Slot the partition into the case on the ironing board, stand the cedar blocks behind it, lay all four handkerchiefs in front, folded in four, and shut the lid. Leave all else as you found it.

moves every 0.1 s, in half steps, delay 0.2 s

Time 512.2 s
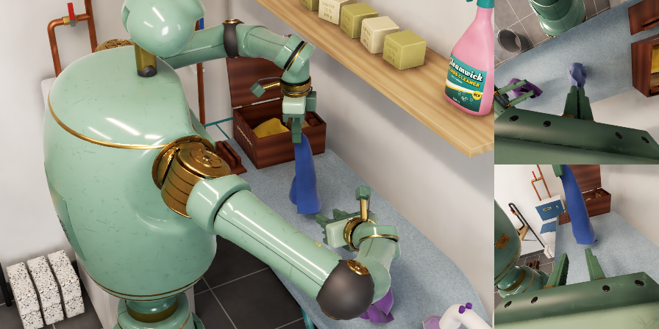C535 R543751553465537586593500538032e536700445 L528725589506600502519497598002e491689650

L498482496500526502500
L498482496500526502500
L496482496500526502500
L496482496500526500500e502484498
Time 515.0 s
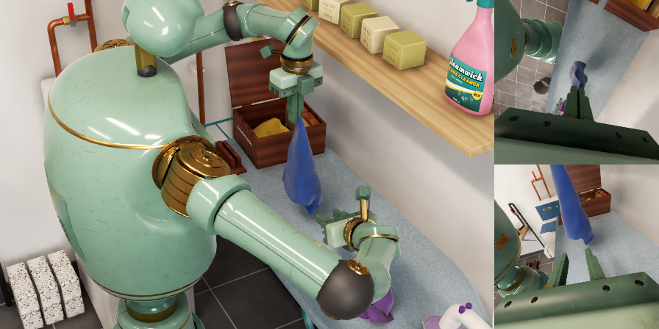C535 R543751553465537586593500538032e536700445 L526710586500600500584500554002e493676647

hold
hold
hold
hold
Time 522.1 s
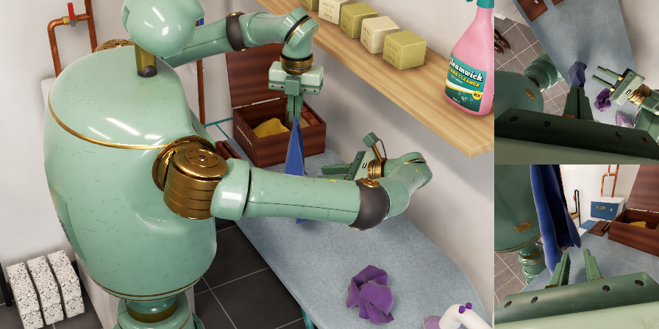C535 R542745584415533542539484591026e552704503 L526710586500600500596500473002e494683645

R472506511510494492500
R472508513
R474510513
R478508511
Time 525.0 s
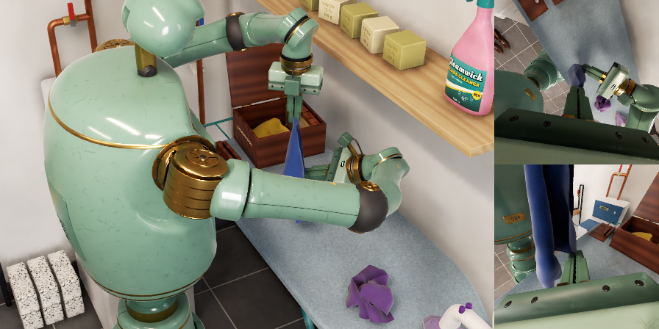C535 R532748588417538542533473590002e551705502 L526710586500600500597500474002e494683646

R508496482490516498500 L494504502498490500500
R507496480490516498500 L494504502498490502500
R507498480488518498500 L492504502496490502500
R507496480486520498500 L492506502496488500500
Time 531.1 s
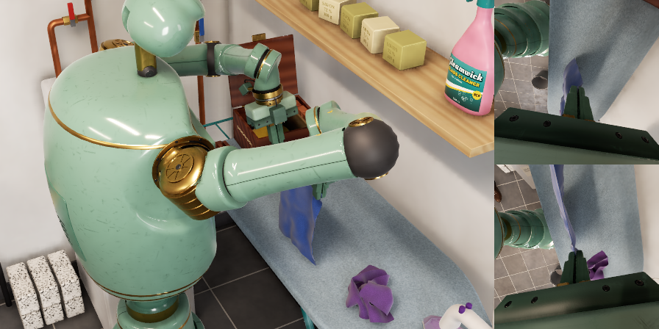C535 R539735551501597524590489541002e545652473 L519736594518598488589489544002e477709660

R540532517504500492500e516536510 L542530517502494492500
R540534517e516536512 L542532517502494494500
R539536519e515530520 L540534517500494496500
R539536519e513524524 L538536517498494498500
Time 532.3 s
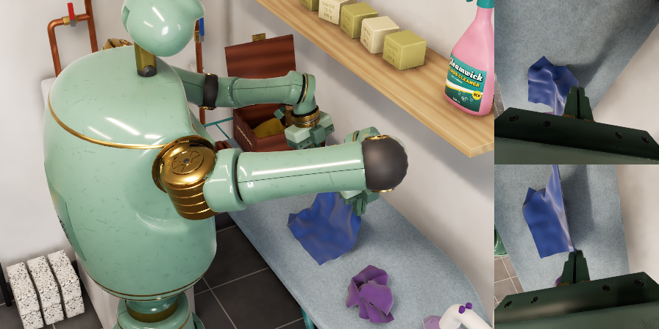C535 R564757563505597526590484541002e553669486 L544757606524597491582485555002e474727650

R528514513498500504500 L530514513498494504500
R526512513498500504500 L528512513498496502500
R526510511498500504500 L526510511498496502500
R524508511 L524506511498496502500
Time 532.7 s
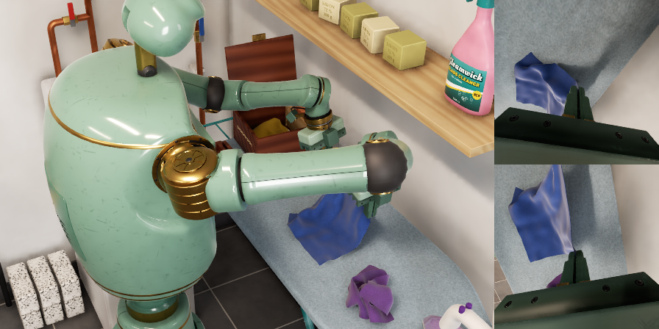C535 R571761566502597524591488541002e554674491 L551762609521597490581489558002e477727647

R522506511500500502500 L522504509e514500486
L514502506500498500500
R504500502
L498498500500500500500
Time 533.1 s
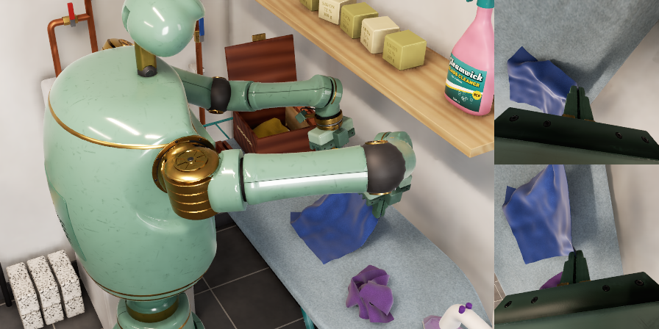C535 R576763568499597523591491541002e555677495 L557763611519597488580491559002e480726644

hold
hold
hold
L500498498
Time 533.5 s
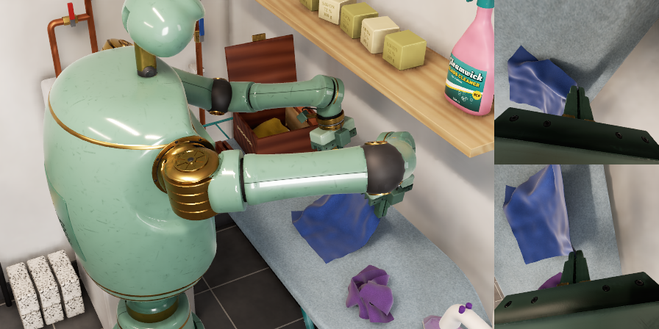C535 R577763569499597523591491541002e555678495 L557764611519598489580491560002e481726643

R500498498
hold
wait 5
R492492496500500498500 L490492496500500498500
R484484490 L482484492
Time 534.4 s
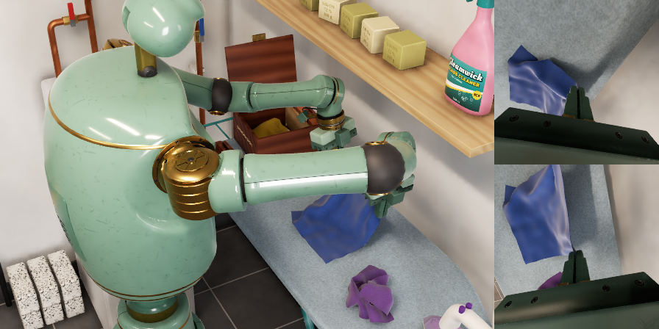C535 R577763569499597523591491541002e555678495 L557764611519598489580491560002e481726643

R478480489500500496500 L478480491502502498500
R478480487500500496500 L478480489502502496500
R476480487500500496500 L476480489502502496500
R476478489502500496500 L474480489502502498500
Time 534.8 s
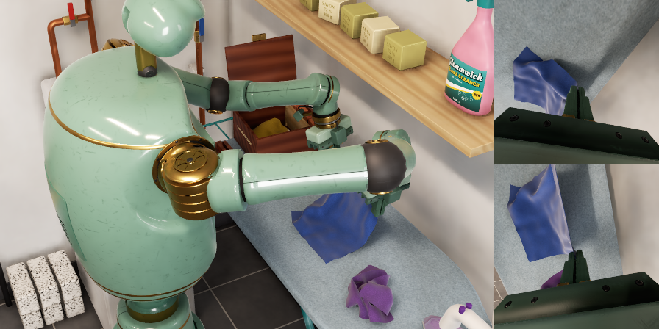C535 R574760567501597523591489541002e554675493 L554761610521597489580490559002e479726645

R474478489 L474478489502504498500
R474476487502500498500 L474476487502504496500
R472474485502502496500 L472472489502504496500
R470470487502500496500 L470470487502504496500
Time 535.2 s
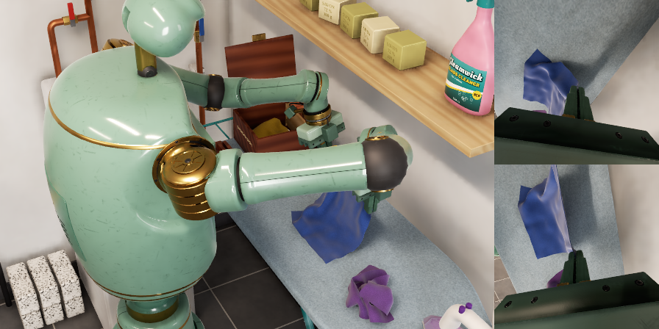C535 R569756565504597524590486541002e553671488 L549757607523597490581487557002e477726648

R470466487502500496500e490466482 L468468487502504496500
R468466485502500496500e490468482 L466468485502504498500
R466464483500500496500 L466466485502506498500
R464462483500500496500 L464462483502506498500e502480514
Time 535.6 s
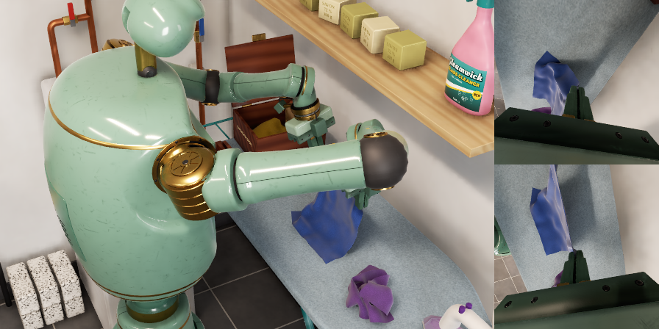C535 R563750562507596526590483541002e552665483 L543751605527596491582483555002e475724652

R462464483 L462462483502506498500
R462462485502500498500 L462462485504506500500
R466462485 L464464485
R472470487 L470472487500504500500
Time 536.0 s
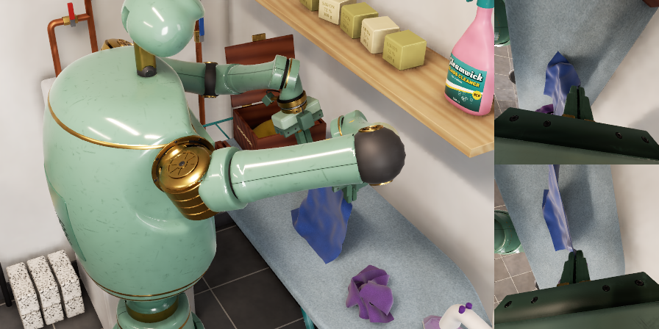C535 R555742558509596526589480540002e549659478 L536743601528595491583480551002e475720655

R496498498 L498498498500502500500
R524526511 L526524511500498500500
R538540517 L540538517498494500500
R538542517 L540540517498494498500
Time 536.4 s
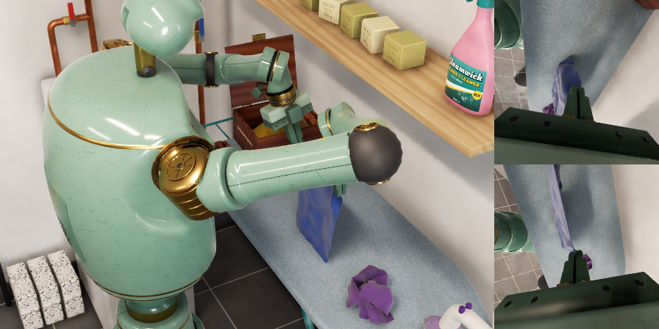C535 R550737556510596527589479540002e547656475 L531738599528596492585479549002e476715657

R534538515 L534538515500494498500e493540478
R532536515 L532538515500494498500
R534536515500500500500e511522528 L534536515498494500500
R534534515498500502500e509516530 L534534515498494502500
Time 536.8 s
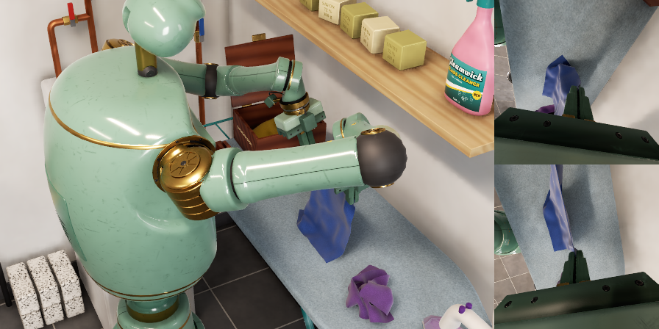C535 R558746560510596527589480540002e550662480 L539747603528596492583480552002e475722653

R530532513498500504500e509522528 L532530515498494502500
R526530511 L528530513498496502500
R528522513500500504500 L528524513498496502500
R526522511498500504500 L526524511496496504500
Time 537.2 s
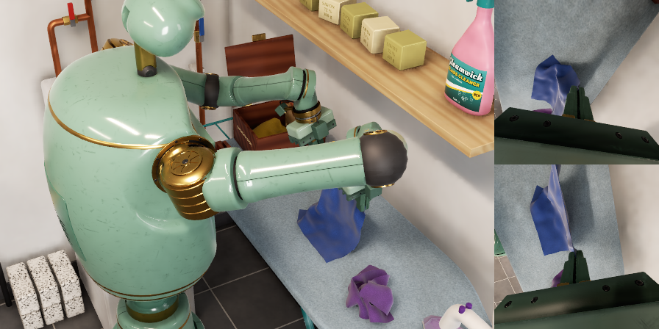C535 R565754563508596525590482541002e553667486 L546754606527596492581483556002e475727649

R524522511496500506500 L526520511496496504500
R524520511 L526518511498496504500
R524516511498500504500 L524516509498496502500
R522514509 L522516509498496502500
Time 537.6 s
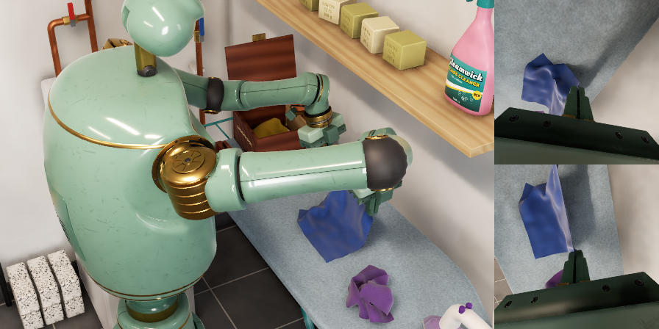C535 R571759565504597524590486541002e554672490 L552760608524597490580487558002e477728646

R522514509500500502500 L522514509498496502500
R520514509500500502500 L520512509498496502500
R512506506 L512508506
hold
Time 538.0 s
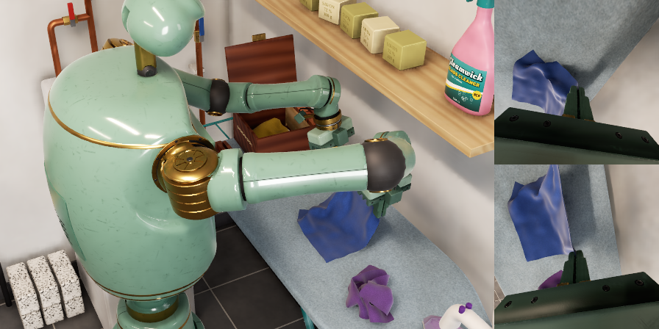C535 R576762568501597523590489541002e554676494 L557763611521597489579489561002e480727643

R500498500 L498498500
hold
hold
hold
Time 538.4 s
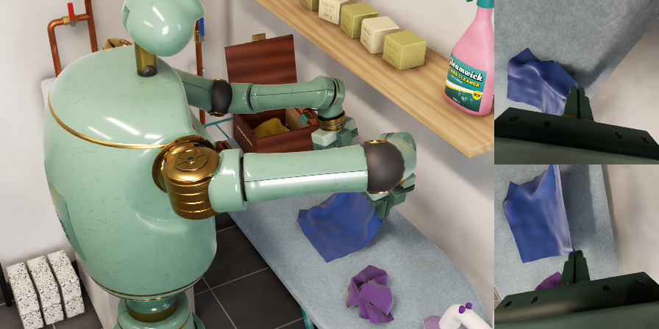C535 R578763568501597523590489541002e554677496 L559764611521597489578490561002e480727642

R488490494502500500500 L490490496504500500500
R478480491506500500500 L480480491506500500500
R472476489508500500500 L472476487506502502500
R472476489508500500500 L472476487506502502500
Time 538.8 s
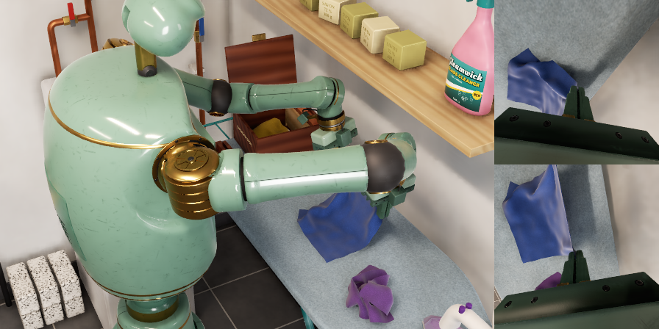C535 R578763568501597523590489541002e554677495 L558764611521597490578489561002e480727643

R472476489508500502500 L472476489508502502500
R470476489508500502500 L472476487508502504500
R468472489508500500500 L468474485508502504500e504490508
R466472487508498500500 L466472485508504502500
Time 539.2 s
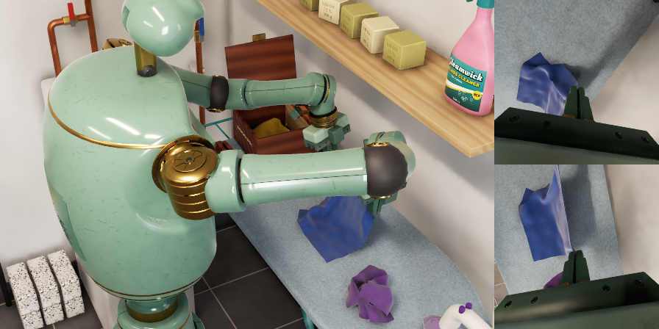C535 R572758566501596529590487540002e554674487 L552759609521598495579486560002e480725645

R466468485 L466470487506504502500
R466466485502500500500 L466466485504506500500
R466462485502500498500 L464462483502506500500
R464460483502500498500 L462460483502506500500
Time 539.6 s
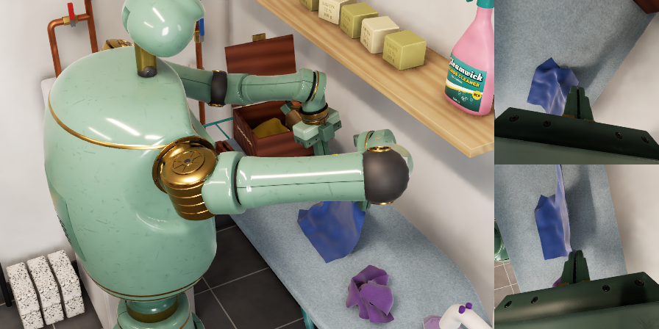C535 R565752563501594534590484540002e552670480 L546753606520598499581484557002e480722648

R460458483500500498500e485464476 L460458483502508500500
R457458481500500498500 L457458481502508500500
R455458481498500500500 L453458481500508502500
R453458479498500506500 L449456477500510506500
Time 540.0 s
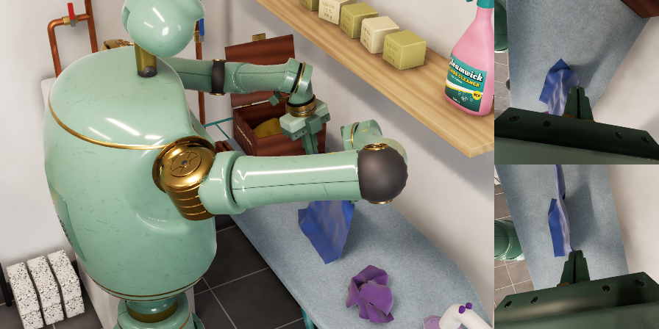C535 R557744560503594535590482540002e550664474 L538745602521598500583482553002e481716652

R449458477496500510500 L447456475498510510500
R445458475494500512500 L445458475496510514500
R443460476492500514500 L443460476494510516500
R441464474492500516500 L439464474492510516500
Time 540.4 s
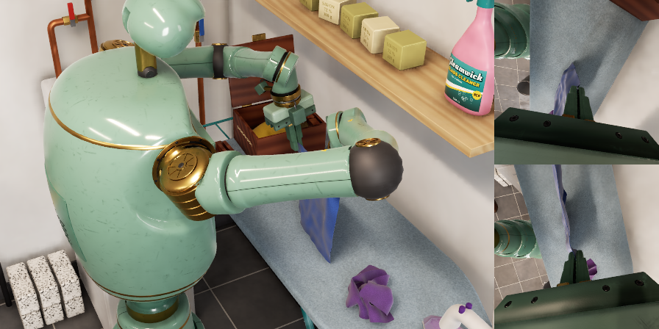C535 R547735555500594534590485540002e546659468 L528736598518598499587484547002e482706656

R437476472492500516500 L435476472492506518500e504474502
R433488470492500518500 L433488470493504520500
R431496470491500520500 L433494468491502520500
R433500472491498520500 L433500470491502520500
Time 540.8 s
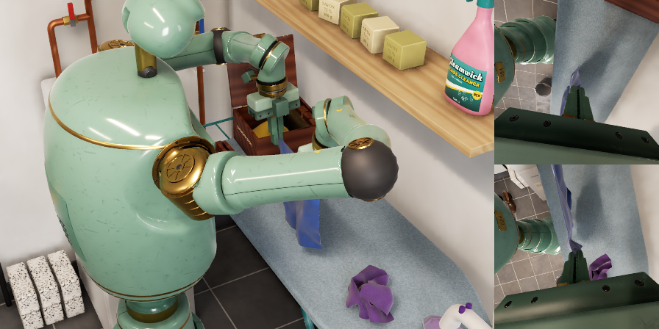C535 R535728550491595529591497540002e543656464 L515729592507600494590496543002e483698658

R437510474492500518500e498502494 L437510472492502518500
R443520476494500516500e502510494 L441520474492500516500
R451526477494500514500e506518496 L449526477492500514500
R459532481494500512500e508518504 L459532481494500512500
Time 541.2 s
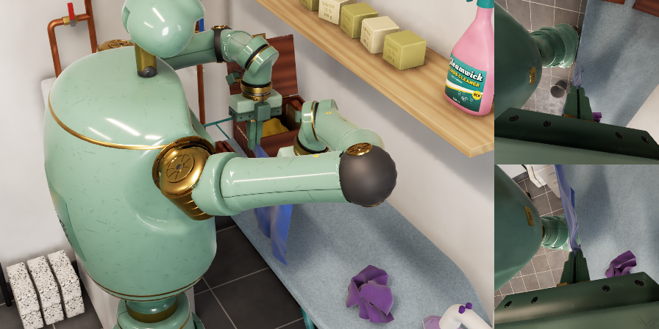C535 R521728543478595524591511540002e543657462 L502729586494599488591511541002e483697658

R472540487496500508500 L472540487496500508500
R482544492498500504500 L484544492498500504500
R488546494498500504500 L490546496498500504500
R490544496 L492544496
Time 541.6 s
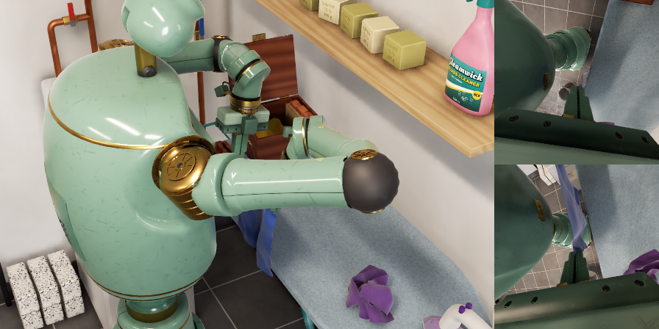C535 R512735540470593520590520540002e544660462 L493736582486598484589520541002e482704657

R494542498 L496540498
R498538500 L498538498
R502536500502500498500 L502536500500500498500
R504534502e508532502 L504536502e482538494
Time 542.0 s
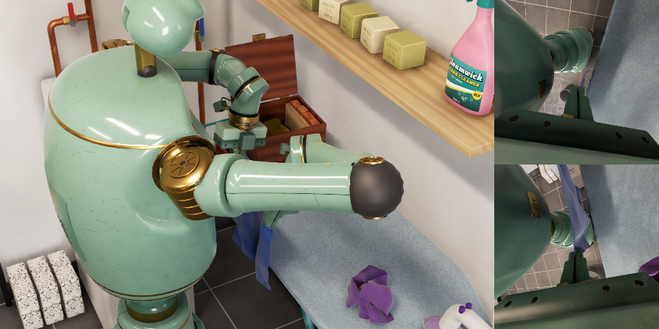C535 R510745539468593519589522540002e547666465 L491746581484597484589522540002e479713656

R504534502502500496500e508534502 L504534502502500496500e482536492
R504532502 L504530502
R502518500 L502518502
R500506500
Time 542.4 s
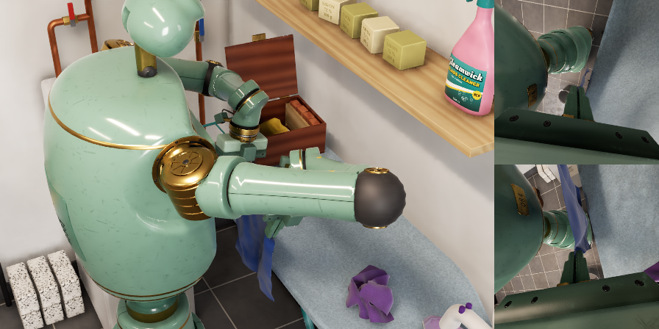C535 R511753539470593520589520540002e549672466 L492754581485598484589520541002e475720655

L500500500
hold
hold
hold
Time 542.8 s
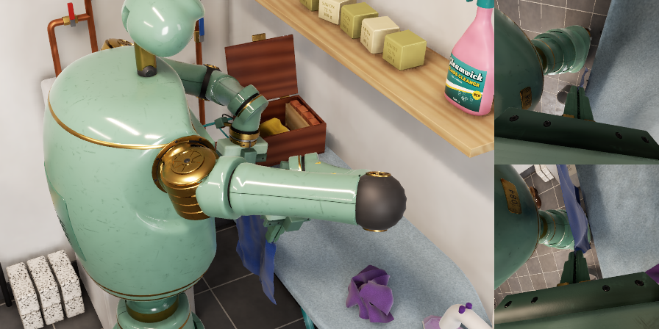C535 R512755539470593521590520540002e549673466 L492756582486598485589519541002e474722655

hold
hold
hold
hold
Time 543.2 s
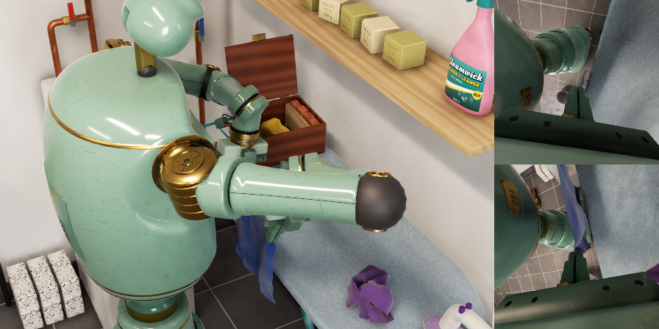C535 R512755539470593521590520540002e549673466 L493756582486598485589519541002e474722655

hold
hold
hold
R510504504502500498500 L510506504500500496500
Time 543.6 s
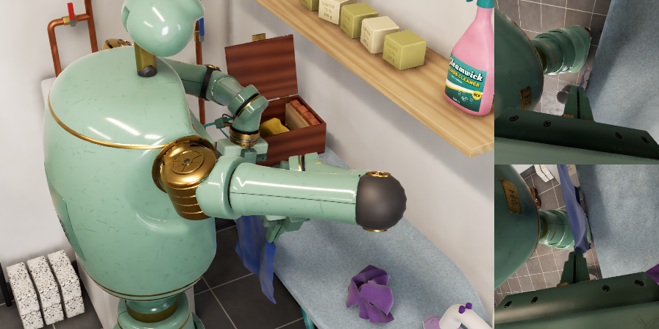C535 R512755539470593521590520540002e549673466 L493756582486598485589519541002e474722655

R522510509502500494500 L520510509502500494500
R526514511502500494500 L526512511502500494500
R526514513502500494500 L528514511502500494500
R530514513504500492500e502514502 L530514513502500492500
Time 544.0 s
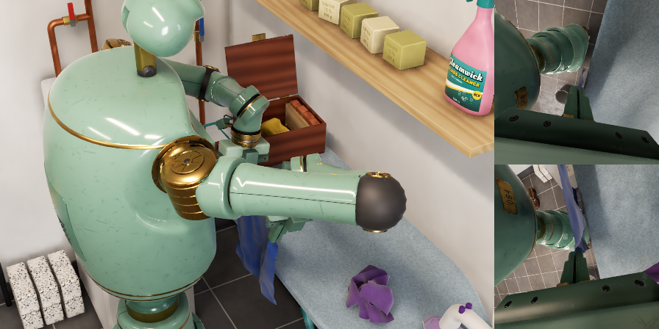C535 R514756540472594521590518540002e549674467 L495757583488598485590517541002e473723655

R532512513504500492500e502518496 L530512513504500492500
R534510515504500492500e502514500 L534510515504500492500
R538508517504500494500 L538508517504500492500
R543506521504500492500 L543506519504500492500
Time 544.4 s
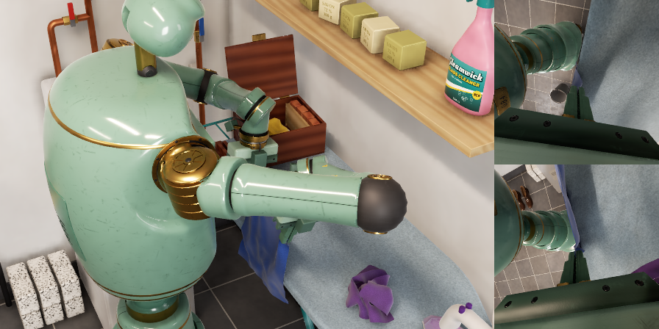C535 R520759543477594523591512541002e550676468 L501760585492599487591512541002e472725654

R545506521504500492500 L545506521504500492500
R549506521504500492500 L549504521504498492500
R551504523504500492500 L551504523504496492500e500510490
R553504525504500492500 L553504523502494492500
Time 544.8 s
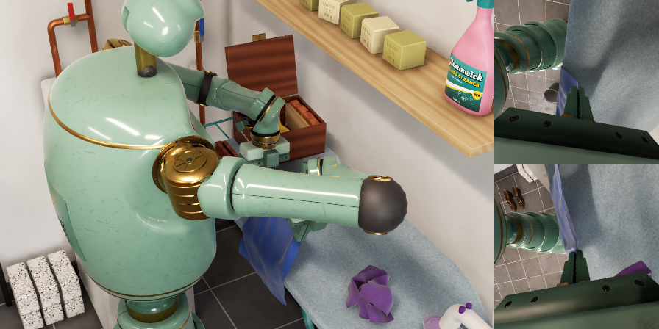C535 R529761547482595526591507541002e551677469 L510762589497599489591507541002e472726653

R553502525504500492500 L555502525502492492500
R555502525502500494500 L555502525504492492500
R557500524502500494500 L557500524504490492500
R555502525504500494500 L557502524502490494500
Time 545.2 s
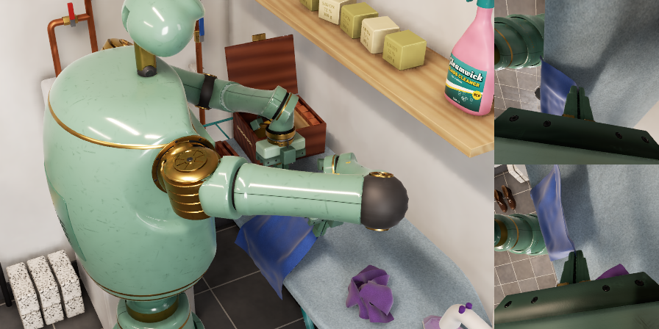C535 R540762552486595528591501541002e552678472 L521763594503600491590502544002e473727651

R553500525504500494500 L555500525502490494500
R553500525502500494500 L553500523502490494500
R551500523 L551498523502490494500
R549500521502502496500 L549498523502490496500e514502482
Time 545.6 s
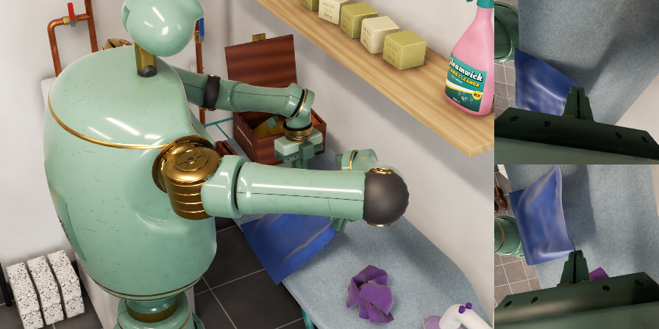C535 R552762558490595530591497542002e553679477 L533763600507600493586497550002e475727649

R547500521 L547498521502492496500
R543500519502500496500 L543500519502492496500
R539500519 L541500519502492496500
R536498517502500496500 L538500515500492496500
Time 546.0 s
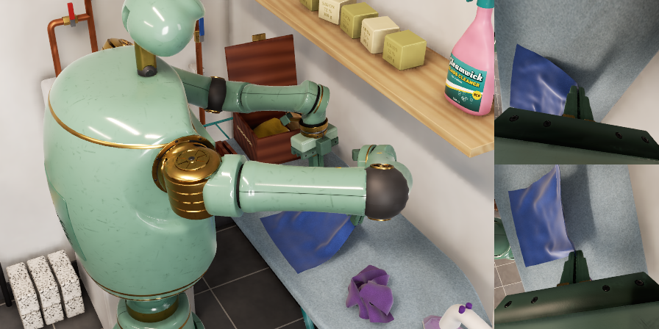C535 R563763562492595530591495541002e554680482 L544763604510599495583495556002e479727645

R534500515502500496500 L534500515500492494500
R532500513502500496500 L532498513500494494500
R530500513502500496500 L530498513502494496500
R528498513 L528498513502494496500
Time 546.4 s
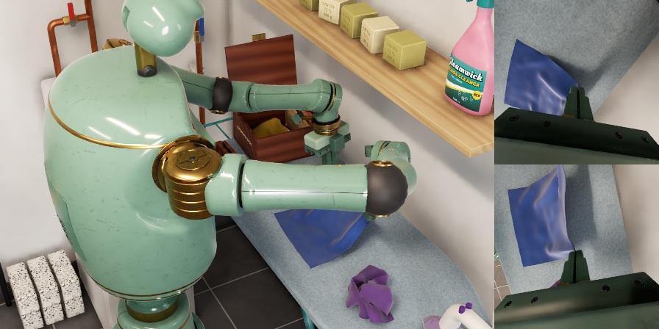C535 R571763566494595531591492541002e554682486 L552764608512599496579493561002e482725642

R524500511502500496500 L524500511502494496500
R514500508 L514500506
hold
L500498500
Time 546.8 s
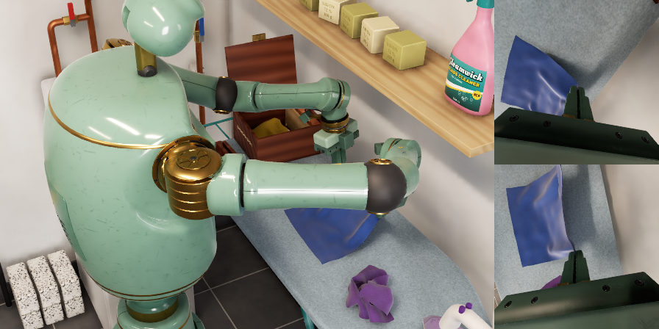C535 R577763569496595532591490541002e555683489 L558764611515599497577490564002e484724640

hold
hold
hold
hold
hold
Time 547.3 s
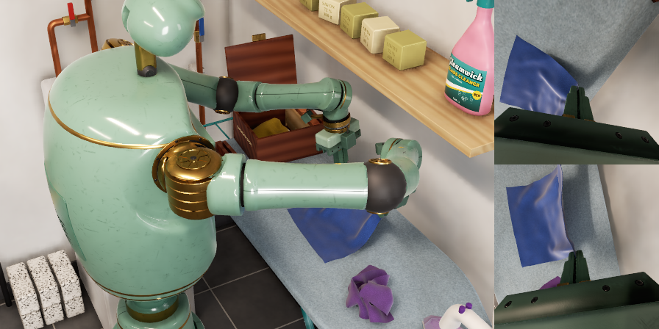C535 R578763569497595532590489541002e555683490 L559764611515599498576490564002e485724640

R492498496500502498500 L492496496502504496500
R484496492500502496500 L484496494504506492500
R476496489500502494500e500480490 L478498493504506492500
R472498489500502494500e498478486 L476498491504506492500
R472500489498502494500e498486484 L474502491504508492500
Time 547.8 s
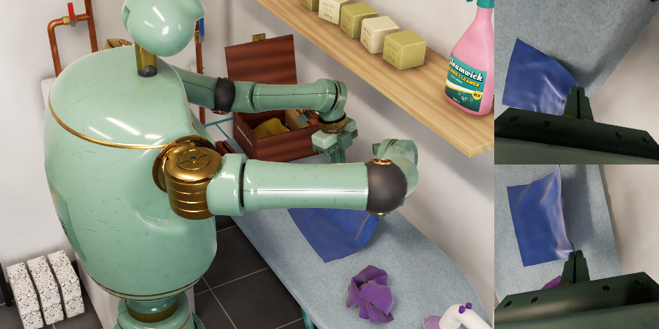C535 R576763568499595532591487540002e555682488 L557763611519598499578486561002e483725641

R470502487498502494500e498488484 L472504489504508492500
R466506485500502494500 L470506489506508492500
R464506485500502494500 L468506487506508492500
R462508483498502494500 L466510487506508492500
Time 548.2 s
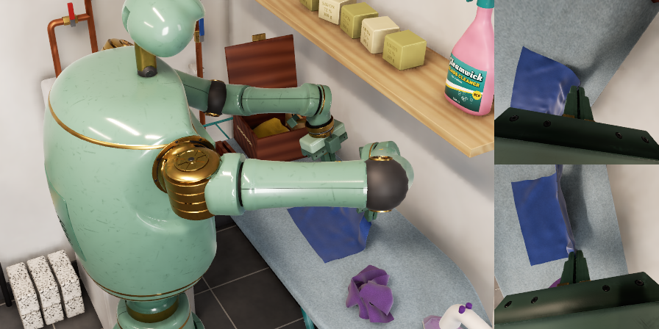C535 R570763565504595532591483539002e554679485 L551764608525597500580479557002e478728644

R460510483498502494500 L464514485506508492500
R460514483500504494500 L464516487506510490500
R460518483500504492500 L464518485506510490500e464528505
R462520483498502492500 L466522487506510490500
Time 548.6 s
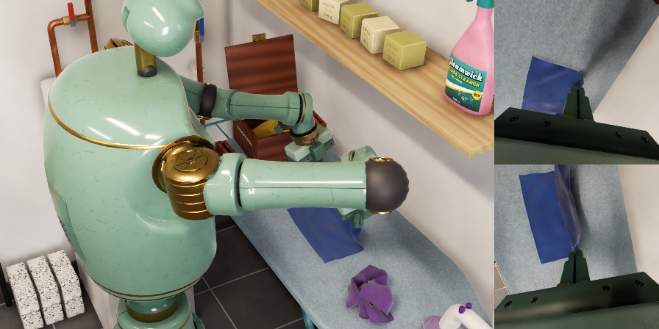C535 R562765562509595531590480537002e554678483 L544766606531595503581472551002e472732647

R464522485498502492500 L470522487506510490500
R466522487500504492500 L474524489506510490500
R470522487500504492500 L476526491506510490500
R474524487500502492500 L480524493506508488500
